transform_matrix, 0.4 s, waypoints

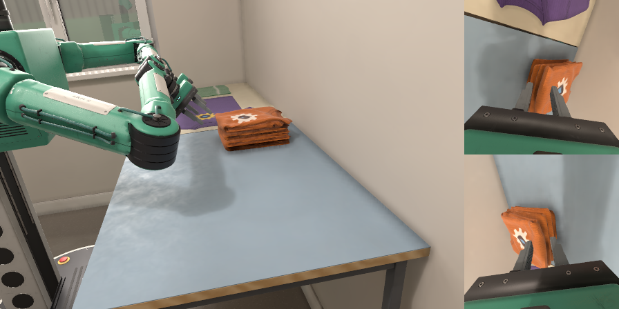R 573 -27 128, 70 4 -72, -72 1 -70, 34. L 575 104 128, 69 -7 -72, 72 -1 69, 34. Base. Camera 457 -1052 428, 17 90 -40, 97 -23 -9
right matrix: 0.024 -0.717 0.696 0.573 -0.999 0.005 0.040 -0.027 -0.032 -0.697 -0.717 0.128; gripper: 0.034
left matrix: 0.050 0.724 0.688 0.575 0.998 -0.007 -0.065 0.104 -0.042 0.690 -0.723 0.128; gripper: 0.034
base: 0.000 0.000 0.000

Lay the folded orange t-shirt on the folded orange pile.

right matrix: 0.136 -0.788 0.601 0.542 -0.990 -0.085 0.112 -0.119 -0.037 -0.610 -0.792 0.167
left matrix: 0.163 0.791 0.589 0.542 0.986 -0.106 -0.130 0.187 -0.041 0.602 -0.797 0.165
